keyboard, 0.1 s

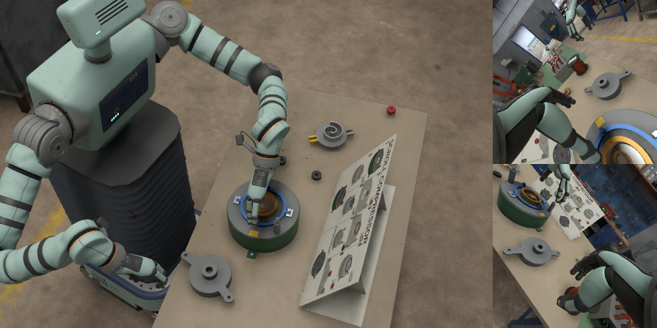R -267 1194 594, 0 100 0, 99 0 -13, 40, tips 13 13 104, 18 66 105, 3 65 105. L -20 1199 791, 0 100 0, 26 0 97, 81, tips 12 11 103, 17 -86 105, 3 -89 105. Base. Camera 1367, -3 79 61, 100 4 0

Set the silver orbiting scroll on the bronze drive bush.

R> x1 L> d3 f1 w5 thumb 0 -2 0 index 0 1 1 middle 0 1 0
